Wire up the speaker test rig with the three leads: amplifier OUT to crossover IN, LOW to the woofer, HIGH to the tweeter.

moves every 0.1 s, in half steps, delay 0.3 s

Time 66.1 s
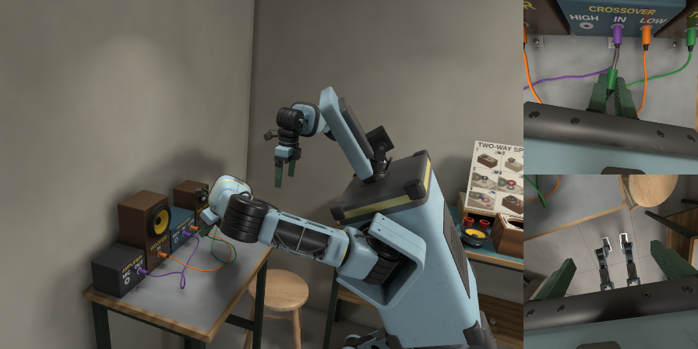C520 R523619553501600500543500590110e574579608 L453666533458588524549500587013e491601447

L490522501
hold
hold
L503500499
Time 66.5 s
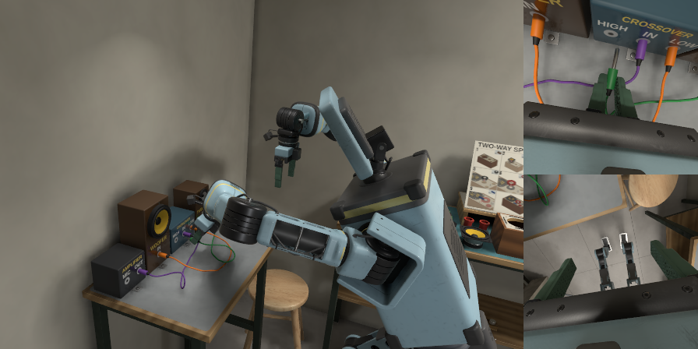C520 R523619553501600500543500590110e574579608 L447672531455588518537500593013e490604450

L498500499
L487502494
L477506492
L474506495
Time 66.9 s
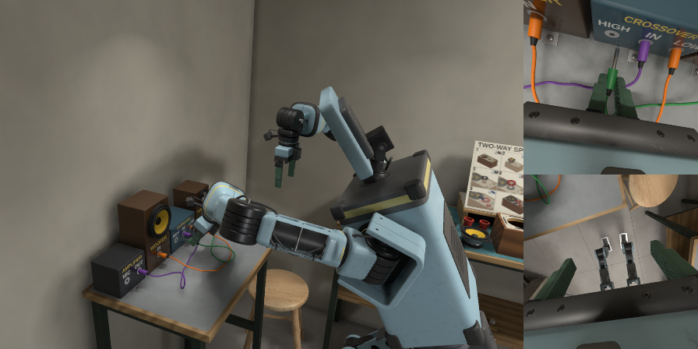C520 R523619553501600500543500590110e574579608 L447672531455588518537500593013e490604449

L478502500
L484498506
L486498507
hold
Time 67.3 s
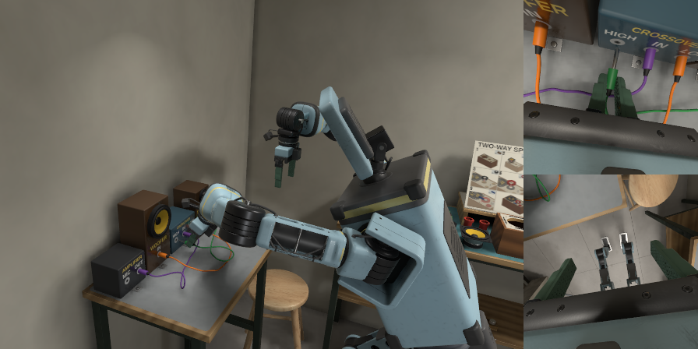C520 R523619553501600500543500590110e574579608 L443673530456588518537500593013e489606449

hold
L500500500
hold
L497500501
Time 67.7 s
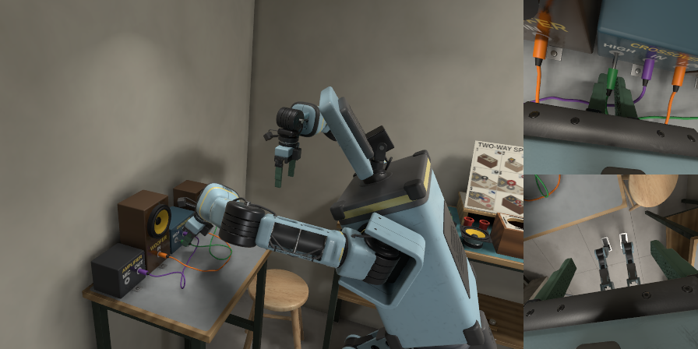C520 R523619553501600500543500590110e574579608 L440673531455588518537500593013e489607451

L491500503
L483500508e500500517
L476500510e502498518
L471500512501502503500e500504517
L471500512
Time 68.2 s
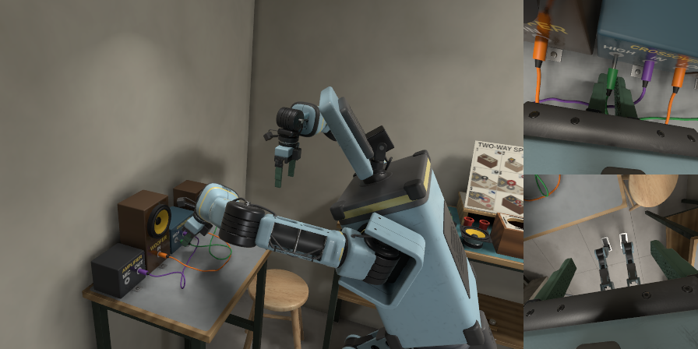C520 R523619552500600500543500590110e574579608 L439673531456588518537500593013e489607452

L467500514
L471500512
L477498509
hold
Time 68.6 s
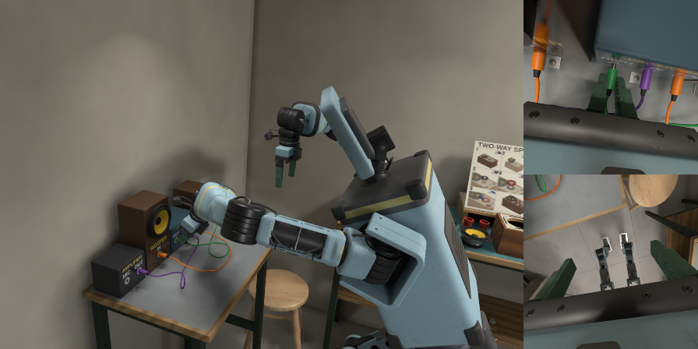C520 R524619552500600500543500590110e574579608 L436673532457589517537500593013e489608455

hold
L493498503
L501500498
L504500498
hold
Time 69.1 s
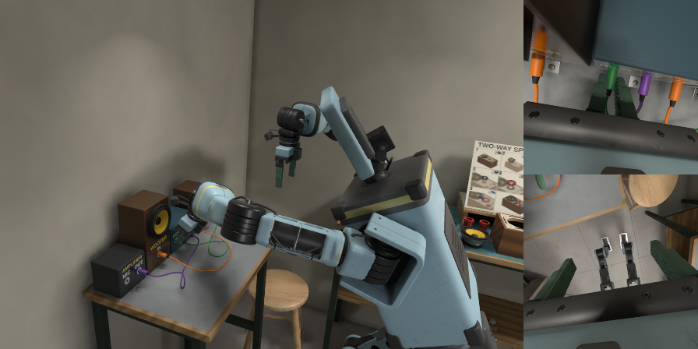C520 R523619552500600500543500590110e574579608 L435673533457589517537500593013e489608456

hold
L503500499500500500519
hold
hold
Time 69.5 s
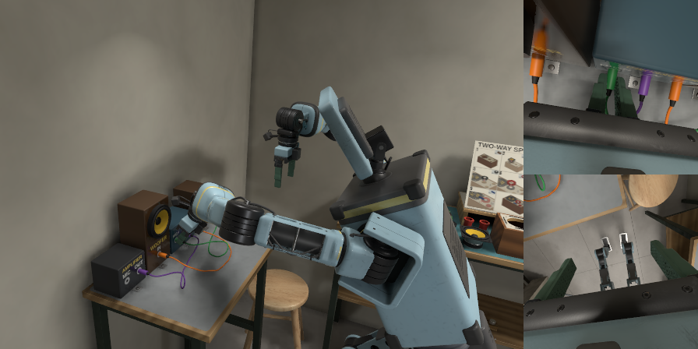C520 R523619553501600500543500590110e574579608 L435673533455588518537500593013e489608454

L501498498
L501496498
L507482497
L517466492498500499540
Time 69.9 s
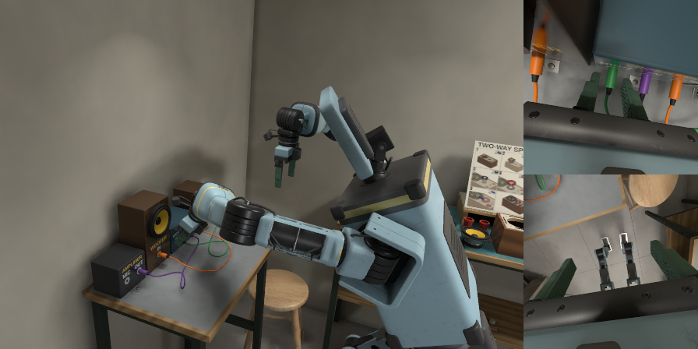C520 R523619553501600500543500590110e574579608 L436673533455588518537500593032e489608454

L535450480498500496540
L550438469497500493540e510456461
L558432460495500489540e514450454
L561434456494500487540e515456452
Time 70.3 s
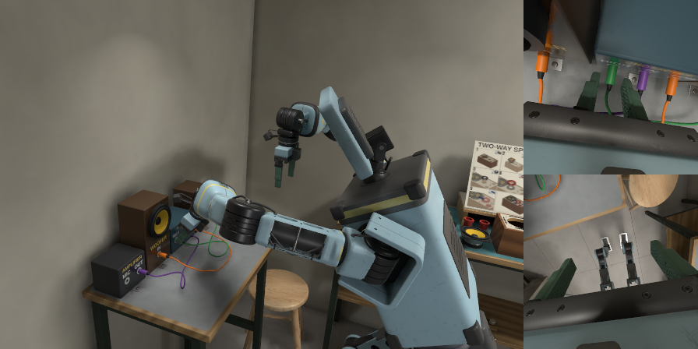C520 R523619553501600500543500590110e574579608 L438668531456588518537500593039e490604451

L559436458494500487500
L558440460494500487500
L546452468495500489500
L532466478497500493500
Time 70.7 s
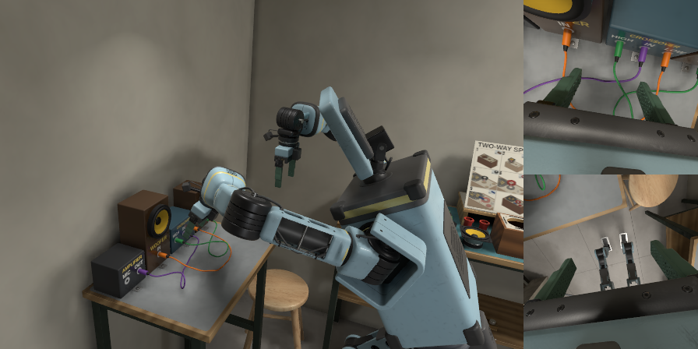C520 R523619553500600500543500590110e574579608 L451653523462591515537500593096e493594441

L517486490
hold
L500500500
hold
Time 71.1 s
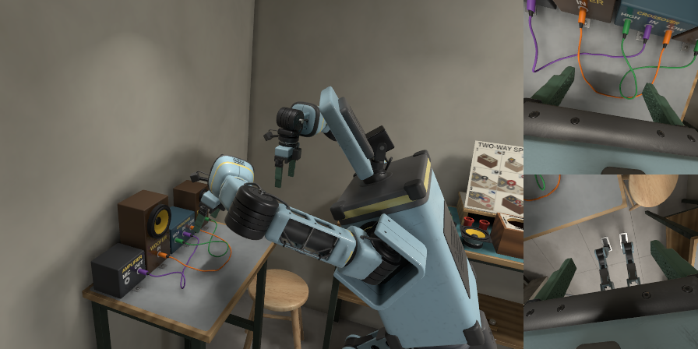C520 R523619553501600500543500590110e574579608 L459644517468594513538500593100e495591435

hold
hold
hold
hold
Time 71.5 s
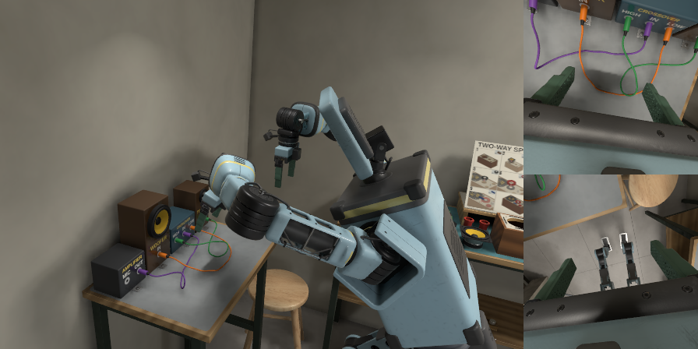C520 R523619553501600500543500590110e574579608 L460644517468594513537500593100e495591435

hold
hold
hold
hold
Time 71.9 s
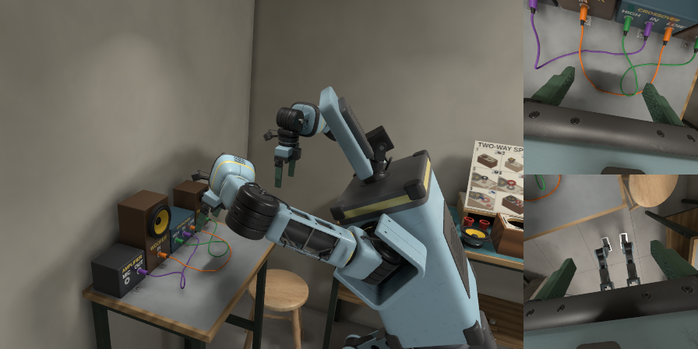C520 R523619553501600500543500590110e574579608 L460644517468594513537500593100e495591436

done
